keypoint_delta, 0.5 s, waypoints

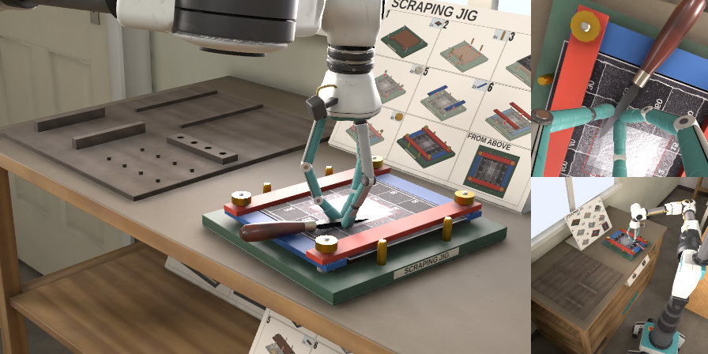R 103 459 1047, -2 100 -1, -44 0 90, 6, tips 0 -13 199, 2 5 199, -8 5 199. Base. Camera 508, 0 36 93, 100 0 0

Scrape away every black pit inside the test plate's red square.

R490504517497500504499500493t500507498i496494498m505497498 B500500500
